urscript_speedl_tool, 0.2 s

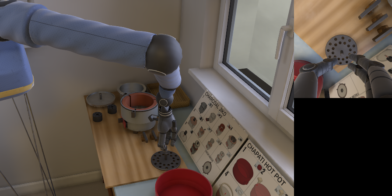R 105 977 1254, 9 100 3, 46 -7 89, 30, tips 0 -27 177, 15 26 178, -15 25 179. Camera 1847, 0 50 87, 100 -1 0

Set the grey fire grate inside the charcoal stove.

speedl(in_tool([-0.017, -0.011, 0.064, 0.24, 0.23, 0.00]), a=5)
rq_move(205)
set_thumb([0.000, 0.000, 0.000])
set_index([0.000, 0.000, 0.000])
set_middle([0.000, 0.000, 0.000])
